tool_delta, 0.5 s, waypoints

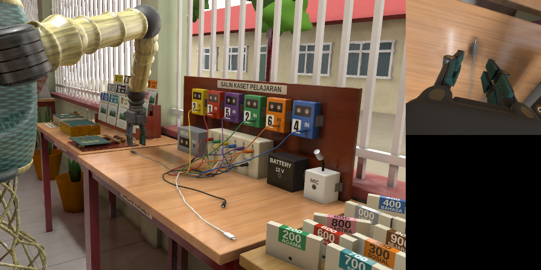R -305 362 1715, -1 100 0, 85 1 52, 49. Base. Camera 425, 1 18 98, 100 -3 0

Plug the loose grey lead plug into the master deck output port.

R501500545500500480475 B500500500
